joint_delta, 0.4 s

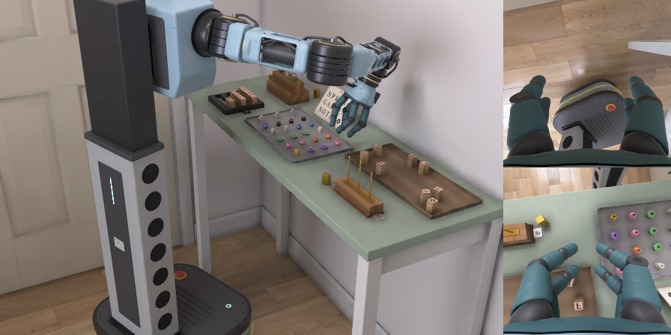R joints 72 89 -84 104 107 -99 -48, 308 -411 922, -41 24 -88, 47 88 2, 24, tips 19 -20 131, 19 20 131, -19 20 131, -19 -20 131. L joints 15 48 -102 63 -155 14 44, 145 377 465, 0 0 -100, 87 -49 0, 112, tips 19 66 131, 19 -66 131, -19 -66 131, -19 66 131. Torso joints 695. Base. Camera -977 -1303 1626, 64 61 -47, 69 -73 -1

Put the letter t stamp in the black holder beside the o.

R467494503343370459156500m500500500r500500500 L500500500500501500500500 B500500500
